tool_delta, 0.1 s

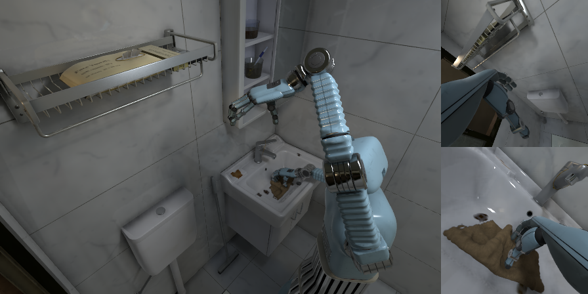R 374 1222 1188, 3 100 -1, -76 3 65, 60, tips 16 52 128, 25 128 127, 6 127 127, -11 128 122, -27 131 107. L 96 409 680, 0 100 0, 99 0 -13, 108, tips 16 -23 126, 25 -155 127, 7 -155 127, -11 -156 122, -28 -156 103. Camera 1933, -2 60 80, 100 3 0

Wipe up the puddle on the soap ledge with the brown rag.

R500500502500500500490t500505500i500496500m500495500r500495500l500496499 L500500500
